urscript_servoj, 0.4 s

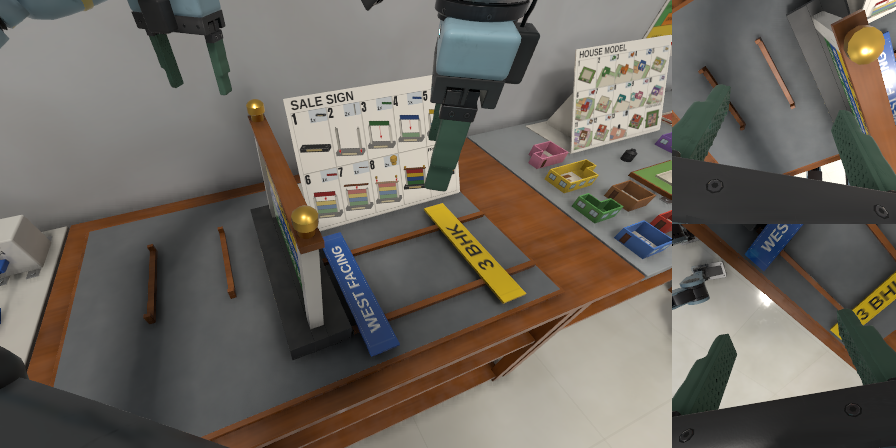R joints 158 8 -113 81 -46 85 151, 481 -11 382, 0 0 -100, 100 2 0, 79. L joints 134 38 -86 58 -86 109 -162, 611 355 366, 1 0 -100, -6 -100 0, 80. Torso joints 411. Base. Head 15 46. Camera 189 21 558, 67 18 -72, 26 -97 0
servoj([2.7649, 0.1433, -1.9710, 1.4166, -0.8095, 1.4751, 2.6353]) # right
rq_move(71) # right
servoj([2.3334, 0.6596, -1.5067, 1.0107, -1.4951, 1.9055, -2.8273]) # left
rq_move(70) # left
set_torso([0.411])
set_base([0.000, 0.000, 0.0000])
set_head([0.2618, 0.8034])

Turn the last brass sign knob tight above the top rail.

halt
